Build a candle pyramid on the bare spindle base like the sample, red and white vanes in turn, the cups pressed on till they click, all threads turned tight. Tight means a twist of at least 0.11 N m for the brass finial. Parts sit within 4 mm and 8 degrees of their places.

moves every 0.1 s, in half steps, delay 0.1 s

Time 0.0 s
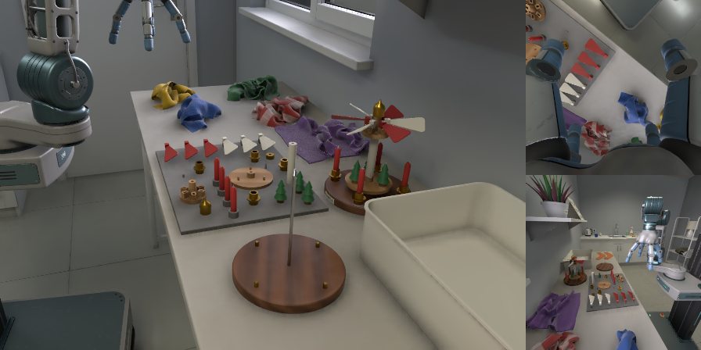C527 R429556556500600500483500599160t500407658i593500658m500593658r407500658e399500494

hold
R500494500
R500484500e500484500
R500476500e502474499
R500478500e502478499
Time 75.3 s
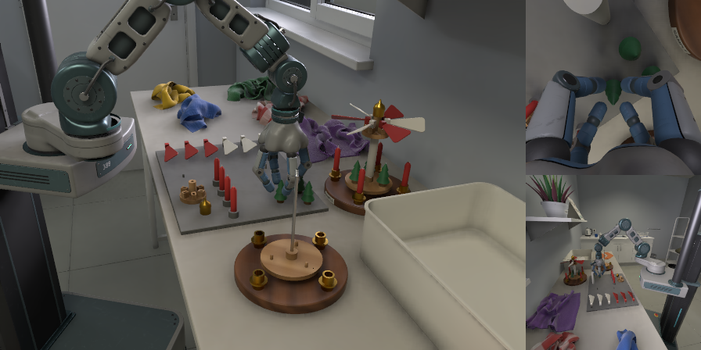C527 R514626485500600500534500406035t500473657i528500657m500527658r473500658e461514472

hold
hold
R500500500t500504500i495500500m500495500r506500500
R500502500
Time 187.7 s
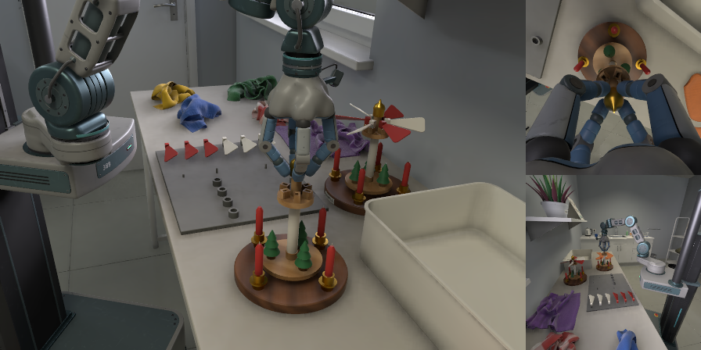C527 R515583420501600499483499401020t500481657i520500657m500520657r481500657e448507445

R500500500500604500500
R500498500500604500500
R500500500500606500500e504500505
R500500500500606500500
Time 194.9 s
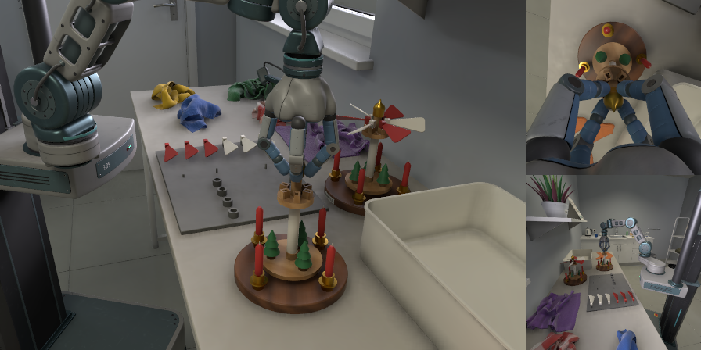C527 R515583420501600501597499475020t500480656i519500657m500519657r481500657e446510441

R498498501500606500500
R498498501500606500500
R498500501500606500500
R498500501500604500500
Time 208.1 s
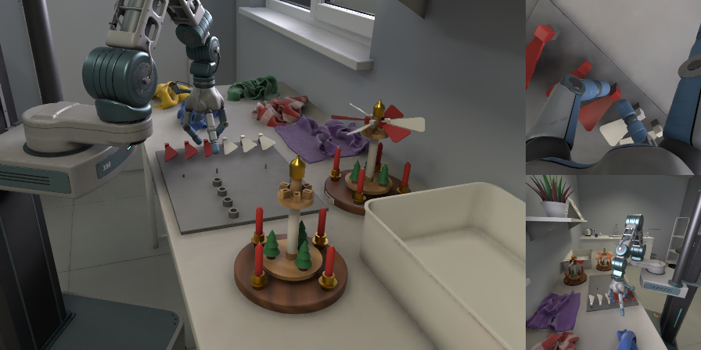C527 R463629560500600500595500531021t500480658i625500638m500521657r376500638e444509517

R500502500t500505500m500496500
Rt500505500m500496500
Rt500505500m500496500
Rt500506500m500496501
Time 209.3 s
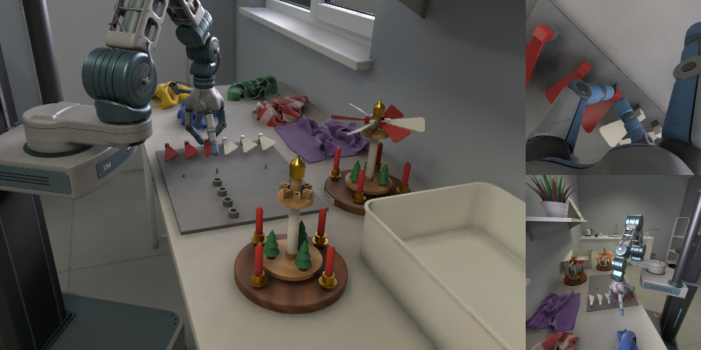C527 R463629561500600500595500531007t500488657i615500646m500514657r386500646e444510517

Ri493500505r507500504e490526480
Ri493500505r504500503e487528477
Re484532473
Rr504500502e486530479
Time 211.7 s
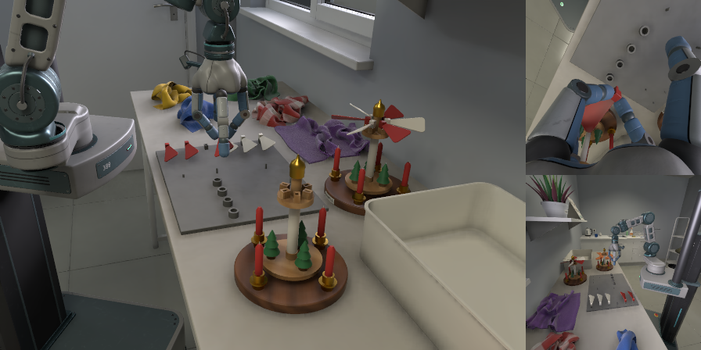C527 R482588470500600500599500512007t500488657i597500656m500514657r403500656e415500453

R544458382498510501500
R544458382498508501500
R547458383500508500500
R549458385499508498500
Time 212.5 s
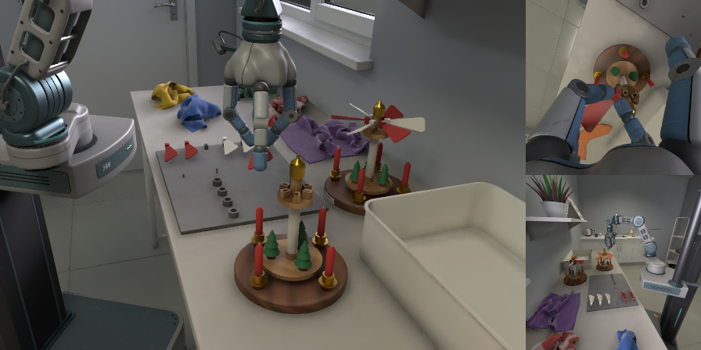C527 R500571422499600501600501500007t500488657i597500656m500514657r403500656e429506441

R553502438499504498500
R536518471506502498500e559590482
R527528501512500499500e553606489
R524544512518500497500e553600488
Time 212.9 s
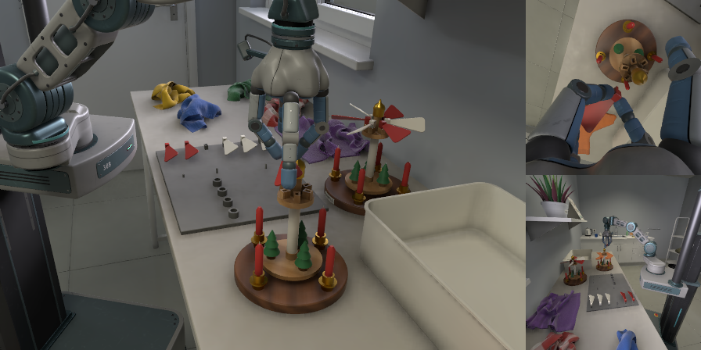C527 R510573411500600505600500498007t500488657i597500656m500514657r403500656e446525433

R533552507522500498500e562592485
R527546507518500499500
R514522505508500500500
hold
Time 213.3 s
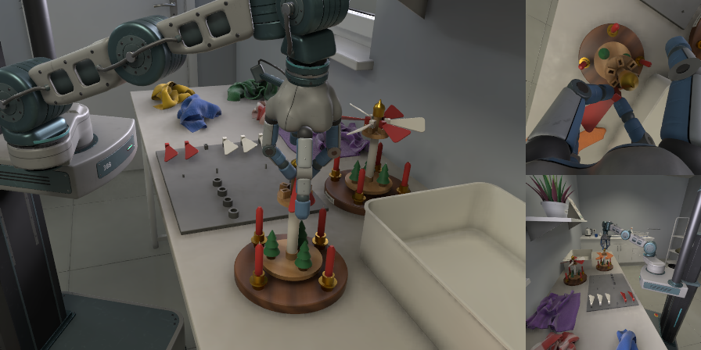C527 R515581412501598517600500498007t500488657i597500656m500514657r403500656e456538431

hold
hold
hold
R497512505
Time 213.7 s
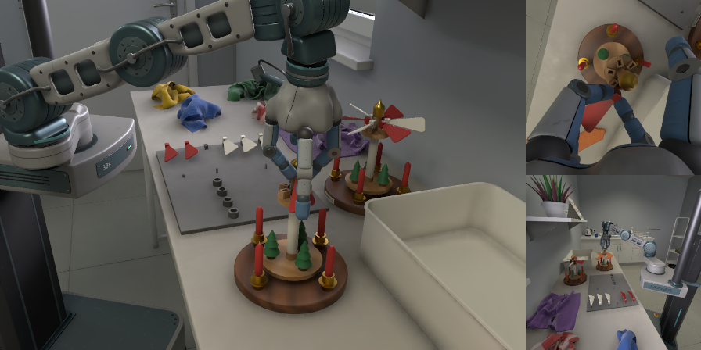C527 R515580412501599517600500497007t500488657i597500656m500514657r403500656e456538431

R498524509e498502509
R499520504e500502506
R499512498
R500508492498500501500
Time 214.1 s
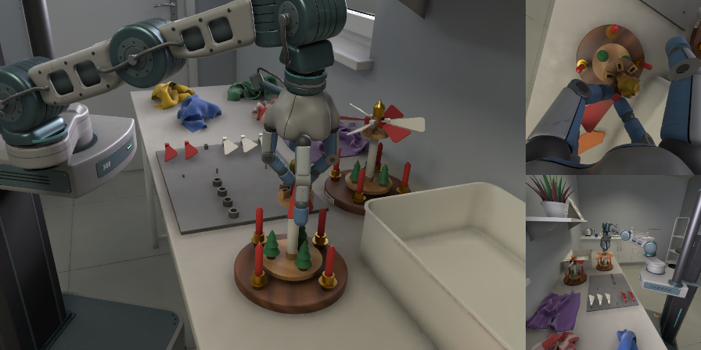C527 R515584413501599517600499498007t500488657i597500656m500514657r403500656e455539432

R500506492496500501500
R501506502487500499500
R501506510479500500500
R499510511479500500500
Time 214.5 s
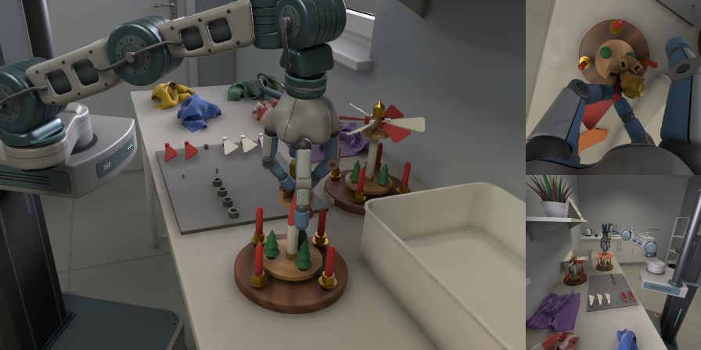C527 R515586413501600508600499498007t500488657i597500656m500514657r403500656e453536434

R500514506485500500500
R499510504
hold
R500500500
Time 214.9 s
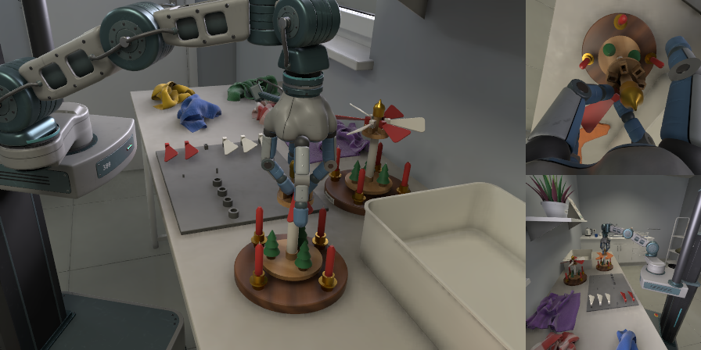C527 R515588413501600502600499498007t500488657i597500656m500514657r403500656e451534437

hold
hold
hold
Rt500505498m500491496
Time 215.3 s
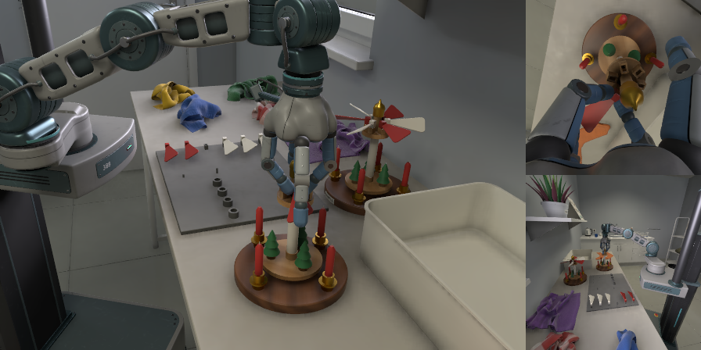C527 R515588413501600502600499498007t500488657i597500656m500514657r403500656e451534437

R500498500t500502499m500497498
Rt500499500m500501500
Rt500497500m500503500
Rt500497500m500503500
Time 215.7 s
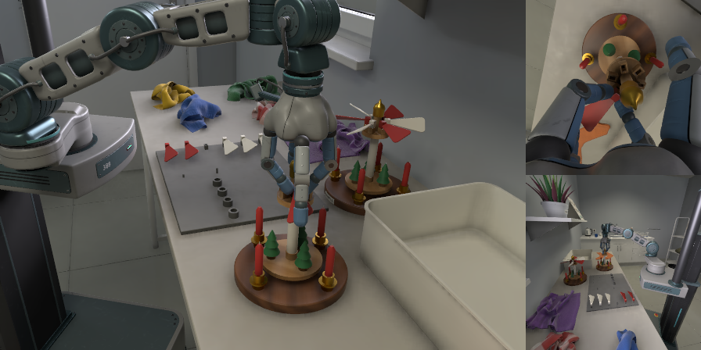C527 R515588413501600502600499498011t500486657i597500656m500516657r403500656e451534437

hold
Rt500497500i509500495m500501500r491500495
R500496500t500495500i515500492m500502500r485500492
R499480496498502501500i515500491r485500491
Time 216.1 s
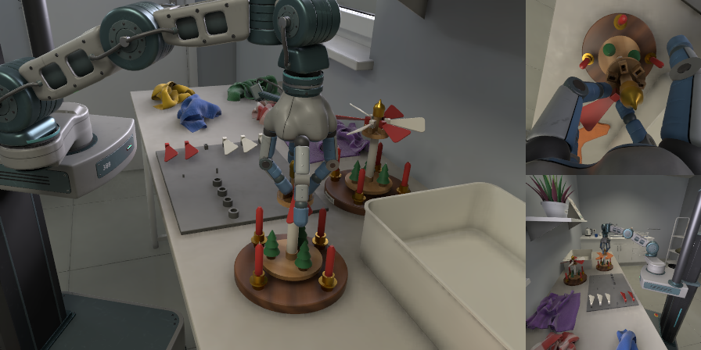C527 R515587413501600502600499498017t500482657i604500652m500518657r396500652e451533437

R495462491i514500490r483500489
R477450492497502505500i513500490r487500490
R454450498496504507500i509500493r490500492
R435462528494502508500
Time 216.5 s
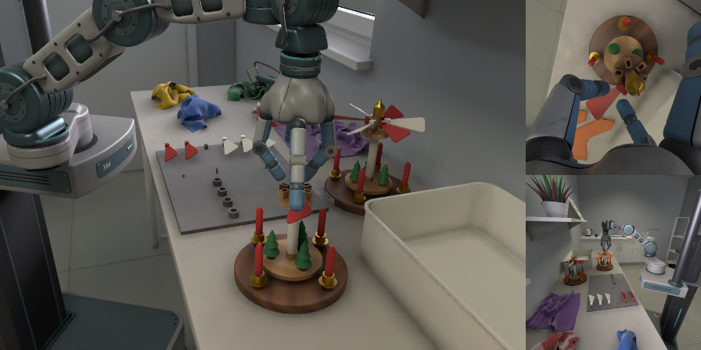C527 R510578412498600500600502496021t500480657i620500641m500520657r379500641e447520438

R425478560492500508500i504500497m500501500
R428500591492496510500
R435520611492492510500r499500499
R442532620496490507500e429494544
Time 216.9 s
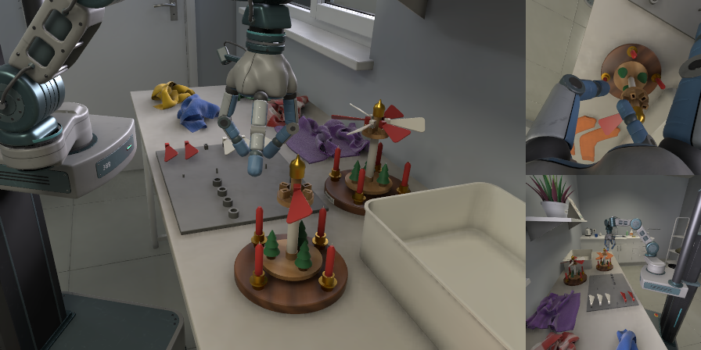C527 R496576426493600495600507497022t500480657i624500638m500520657r377500639e436512444

R445536623501490504500
R447538623502490501500
R451540624502490501500
R454538627502490501500e456504545
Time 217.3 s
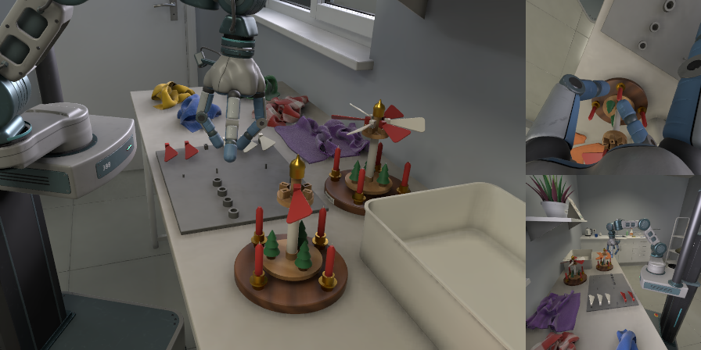C527 R483585455491599492599509505022t500480657i624500638m500521657r376500638e418513457

R454538625502490501500e468484534
R456538624504490501500e482476524
R456538626504492501500e498478521
R456538626504492501500e511482524
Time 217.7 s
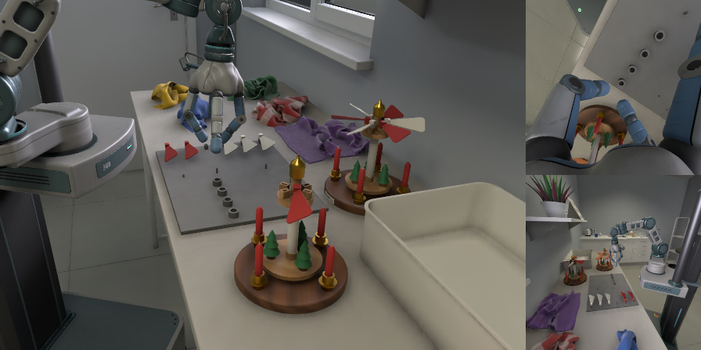C527 R473594482491599492599510512022t500480657i624500638m500521657r376500638e414508464

R458538626504490501500e520484526
R459536628506490498500e527488532
R459538628505490496500e533490538
R459538628507490496500e539492545
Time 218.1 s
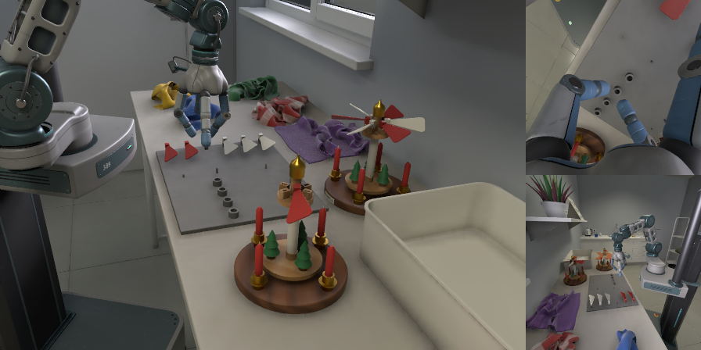C527 R465601506493600493598508518022t500480657i624500638m500521657r376500638e417506469

R459536628507490496500e542496555
R461536627505492496500e541502567
R460536625505492496500e534512578
R461540623507492496500
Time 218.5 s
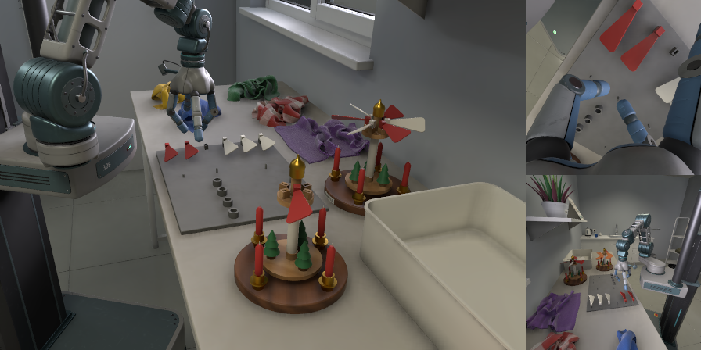C527 R456609533496600496597505525022t500480657i624500638m500521657r376500638e426505481

R463544614507492494500
R474550586505492496500
R484550554505494496500
R494532522
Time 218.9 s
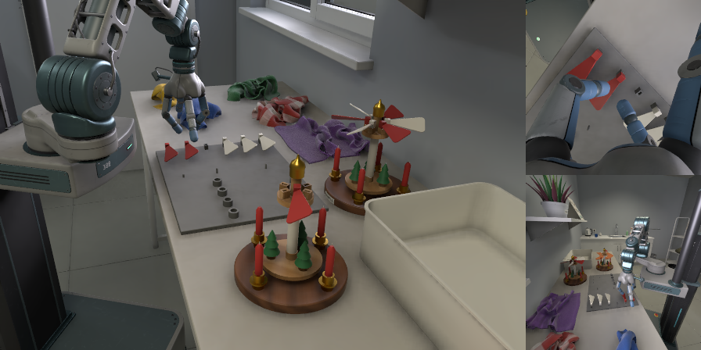C527 R449619554499600499595501530022t500480657i624500638m500521657r376500638e430511498

R500510506
hold
hold
hold
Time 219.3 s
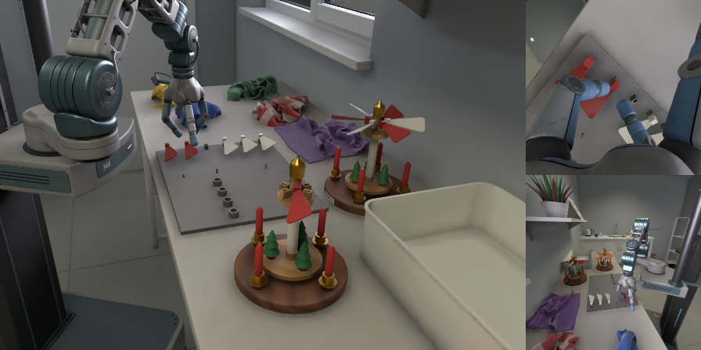C527 R449622556500600500595500531022t500480657i624500638m500521657r376500638e430513501

hold
R500518500
R500534500
R500534500
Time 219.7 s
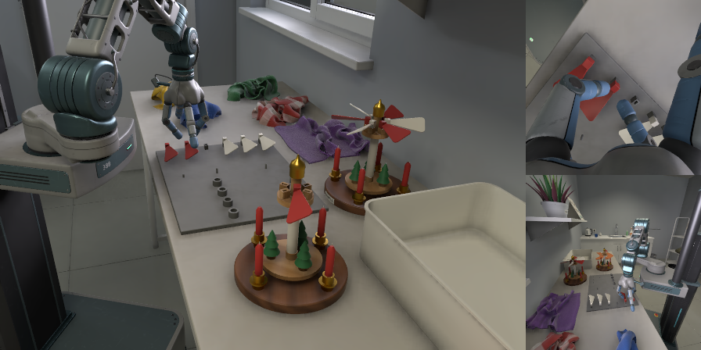C527 R449625556500600500595500531022t500480657i624500638m500521657r376500638e431515503

R499526498
R499514498
hold
hold
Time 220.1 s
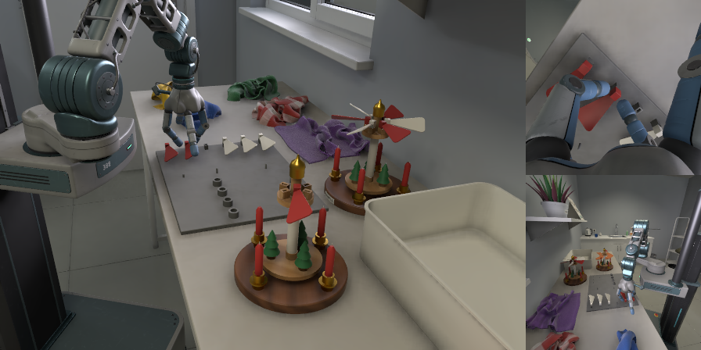C527 R449629556500600500595500531022t500480657i624500638m500521657r376500638e432516504

R500502500t500505500m500496500
hold
Rt500505500m500496500
Rt500505500m500496500
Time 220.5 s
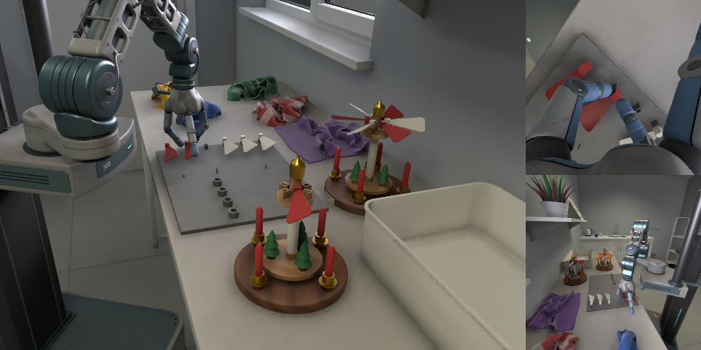C527 R449629556500600500595500531015t500484658i624500638m500518657r376500638e432516504

R500500500t500505500m500496500
Rt500505500m500496500
Rt500502499m500498499
Rt500504497i498500502m500493496r502500502
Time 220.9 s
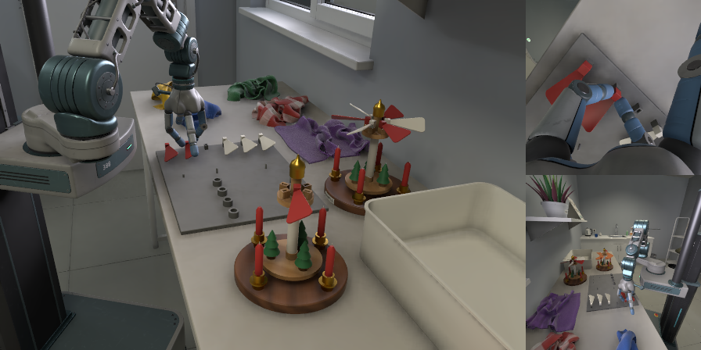C527 R449629556500600500595500531009t500488658i624500638m500515658r376500638e432516504

R502498499t500507495i494500505m500489493r506500505
R502482499t500508495i493500506m500488493r507500506
R504462493500504500500i493500506r507500506
R516446467500518500500i493500505m500489495r507500505
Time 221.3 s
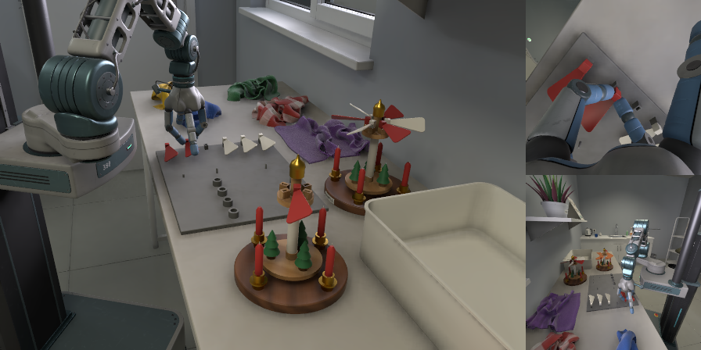C527 R449625556500600500595500530007t500488657i618500644m500514656r382500644e431514502

R530440436502534501500i493500505r507500505
R541444408504548501500i493500505r507500505
R549454391506558500500t500507497i493500505r507500505
R551458384506562500500i493500505r507500505
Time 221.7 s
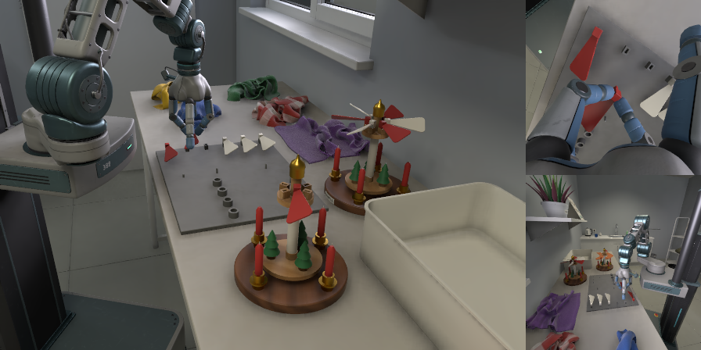C527 R458613538501600504600500496007t500488657i610500650m500514657r391500650e428506484

R550460382506562498500
R550462382504562499500i498500501r501500500
R551462384504562499500i501500499r497500498
R553462384503562497500
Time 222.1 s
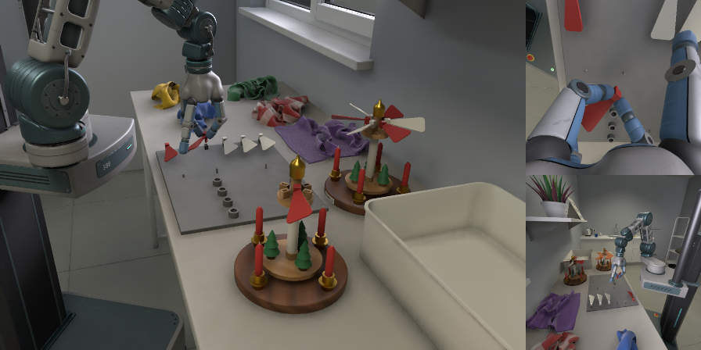C527 R469605512504600508587500451007t500488657i605500652m500514657r394500652e421501467

R551460384505562495500i498500501r502500501
R551460384503560495500i496500502r502500501
R551462384503560495500
R551462386503562495500i497500502r502500501
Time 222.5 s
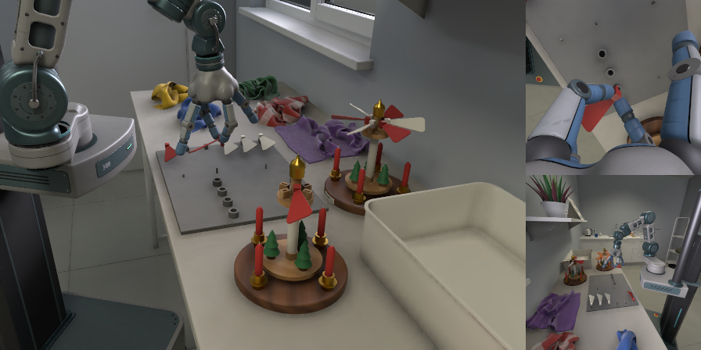C527 R481596487511599508556500417007t500488657i603500653m500514657r395500652e414499456

R551460384500562494500i497500502m500488494r503500501
R551460384500562494500
R551460386500560494500i500500499r503500502
R551460386498560492500r505500502
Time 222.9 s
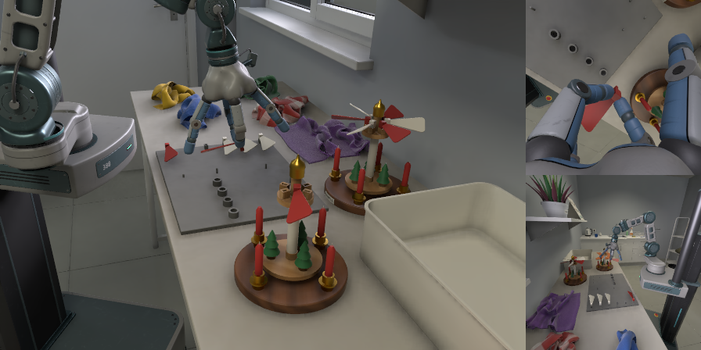C527 R490588464517598503518500402007t500488657i601500655m500514657r398500653e413499452

R551460386498562492500i500500499
R552462388498562492500i496500502r502500501
R553466390496560495500r502500501
R546480404497552497500e544520486
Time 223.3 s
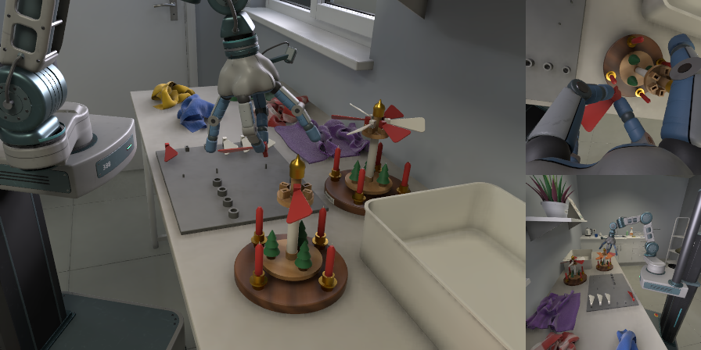C527 R503579436521598492467500406007t500488657i598500655m500514657r402500656e419500447

R537494423497540497500
R522508452498524499500
R511518480498512499500
hold
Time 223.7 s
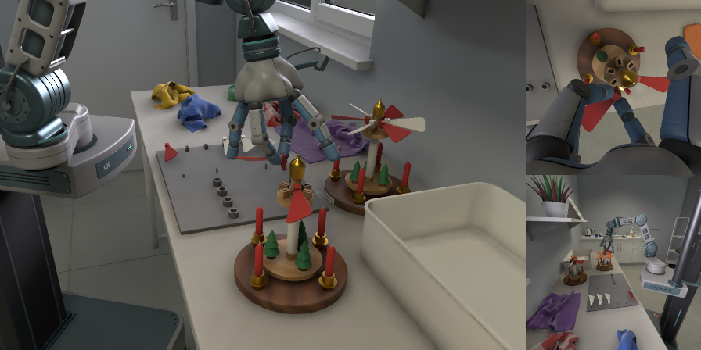C527 R508579425519597488448500415007t500488657i597500656m500514657r403500656e425503445

R500504500
hold
hold
hold
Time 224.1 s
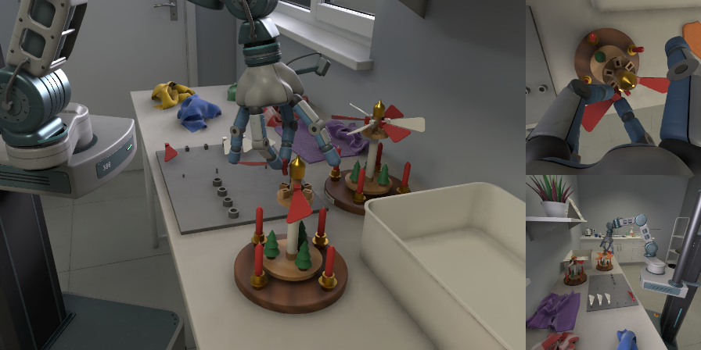C527 R508581424520597487447499415007t500488657i597500656m500514657r403500656e426504445

hold
R504512499501500502500
R506524498
R502520501
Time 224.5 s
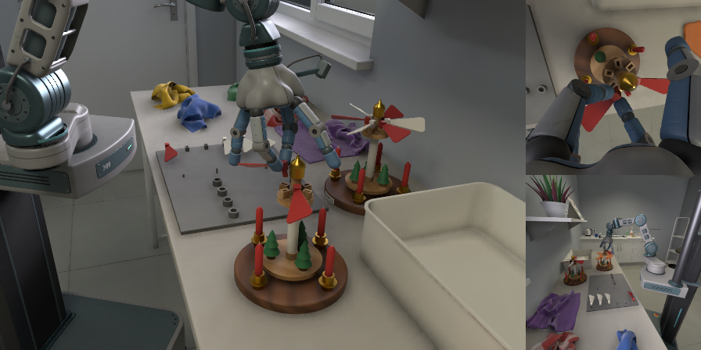C527 R509583424519597487447499415007t500488657i597500656m500514657r403500656e427504445

R497512503
R493506504501500502500
R497506503504500505500
R504506499508500514500
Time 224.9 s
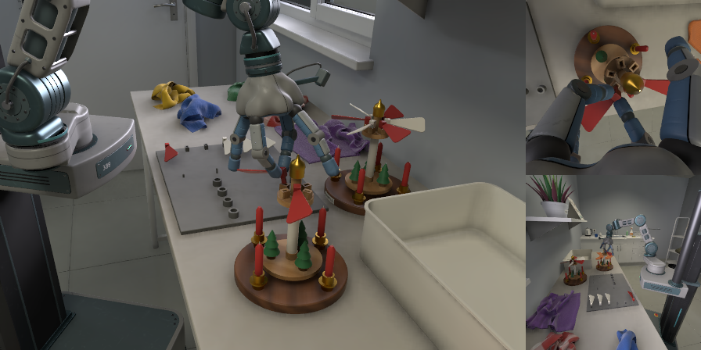C527 R508585425517598488447499415007t500488657i597500656m500514657r403500656e428505445

R509506493515500523500
R510512493515500525500
R509516493512500520500
R503510497507500510500
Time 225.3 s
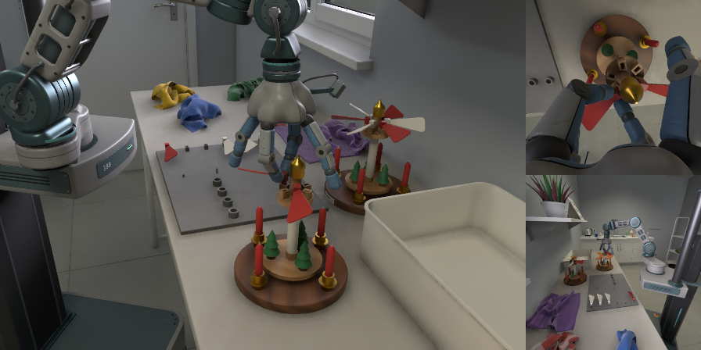C527 R509587424503600497447498415007t500488657i597500656m500514657r403500656e437508442

hold
R500500500
hold
hold
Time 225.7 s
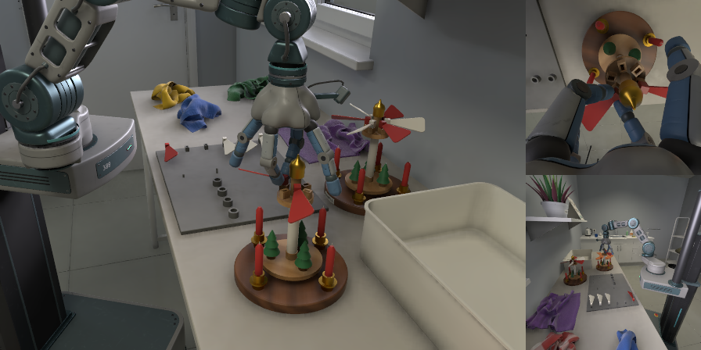C527 R510588424500600499447499415007t500488657i597500656m500514657r403500656e441510441

hold
R500502500
hold
R501502502
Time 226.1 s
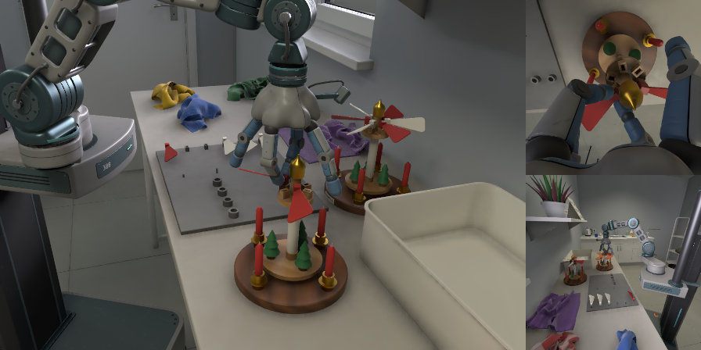C527 R510588424500600499447499415007t500488657i597500656m500514657r403500656e441510441

hold
hold
R500502500
Rt500504498m500494497
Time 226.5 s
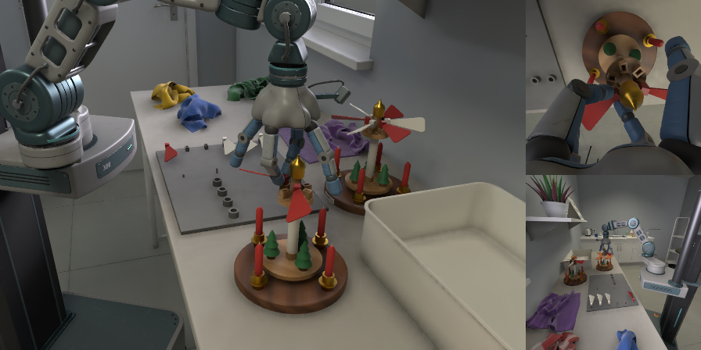C527 R510588424500600499447499415007t500488657i597500656m500514657r403500656e441510441

R500500500t500501500m500501500
Rt500498500m500502500
R500500500t500496500m500504500
hold
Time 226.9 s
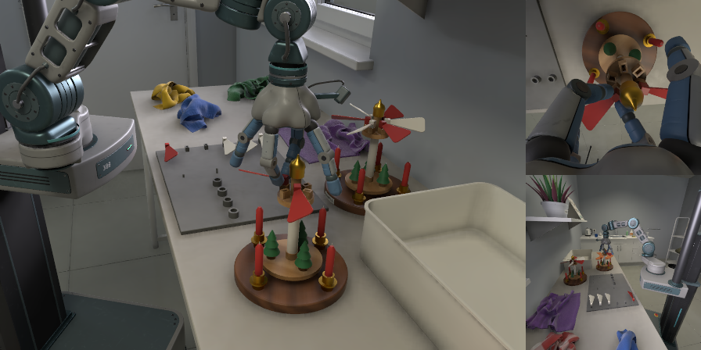C527 R510588424500600499447499415012t500486657i597500656m500517657r403500656e441510441

Rt500496500i502500499m500502500r498500499
Ri514500492m500499500r486500492
R499488502t500496500i520500488m500502500r485500491
R493470506i520500487r485500491
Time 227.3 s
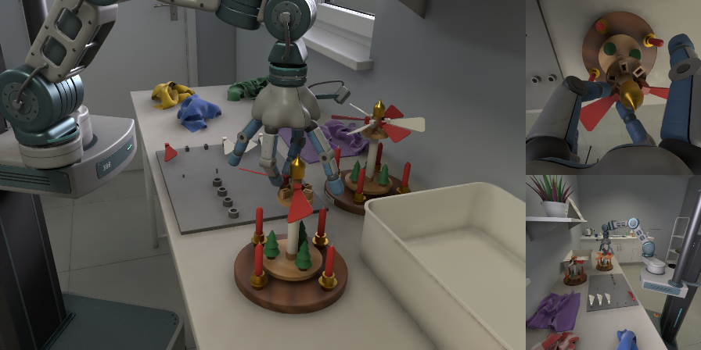C527 R510587424500600499447499415018t500482657i608500650m500518657r393500651e440510441

R482458526500490500500i514500490r487500491
R468456557500472500500i509500493r489500492
R453470586500458500500r491500493
R445492602500448500500i503500497r494500495
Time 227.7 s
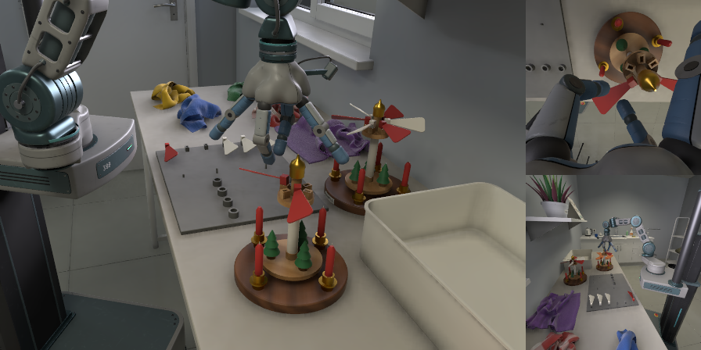C527 R505579433501600498460499409022t500480657i622500640m500520657r380500642e435506444

R443512609501442502500
R444526611501440502500
R443532609501442502500
R443534607502442501500
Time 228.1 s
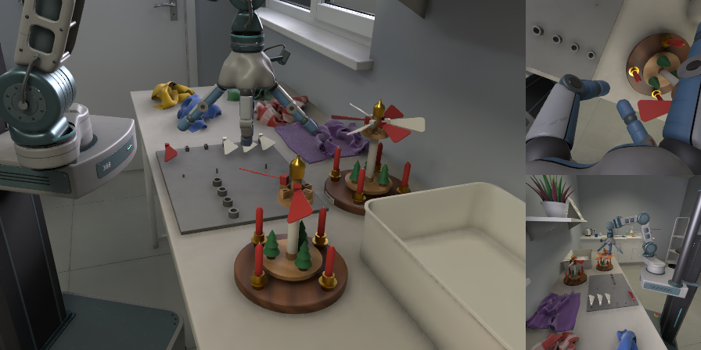C527 R491583459501600498507498400022t500480657i624500639m500520657r376500638e421500452

R443536607502442501500
R443536607502442501500
R441536608501442502500
R441536608501440502500e493504527
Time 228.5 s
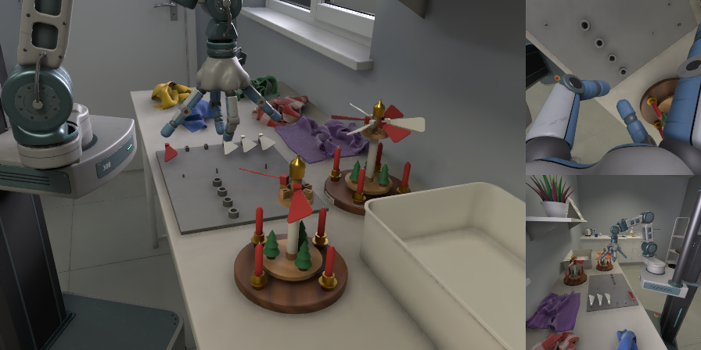C527 R478591483501600499549498413022t500480657i624500639m500520657r376500638e416498457

R440536606502440501500
R438536604502442501500
R442536605501442502500
R440536606501442502500
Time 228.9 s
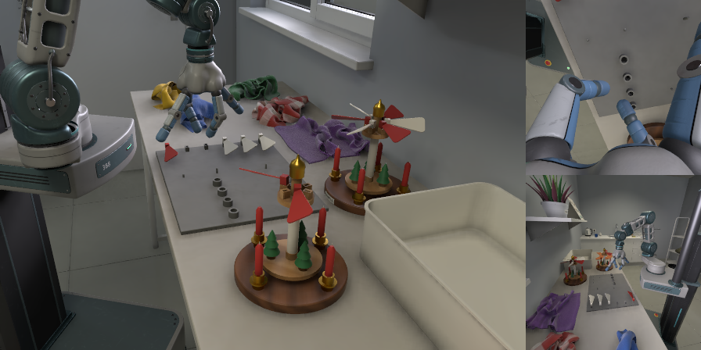C527 R466598503501600499579499439022t500480657i624500639m500520657r376500638e416499462

R438536606502442501500
R438534604502442501500
R438536604501442502500
R435536603501442502500e530508573
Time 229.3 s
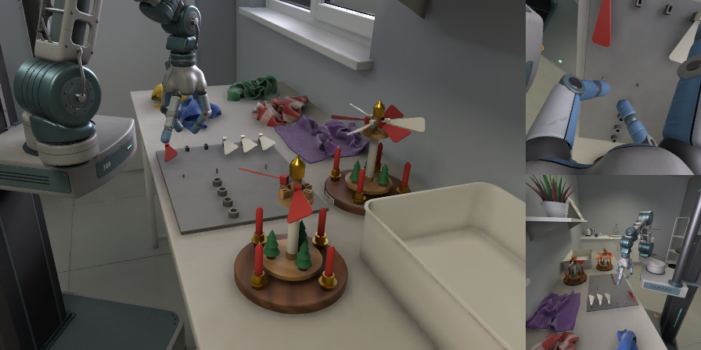C527 R453606526500600499598500479022t500480657i624500639m500520657r376500638e421501473

R436538599502444499500e526510580
R439544596502446499500
R447548577502456501500
R464548551502470501500
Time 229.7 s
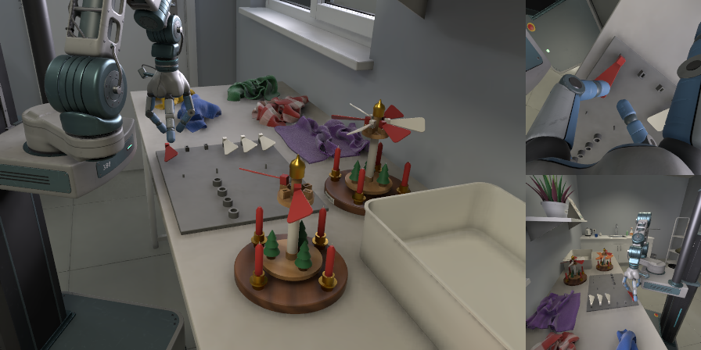C527 R438617549500600499597500523022t500480657i624500639m500520657r376500638e426505495

R482538526502484499500
R494518510
hold
hold
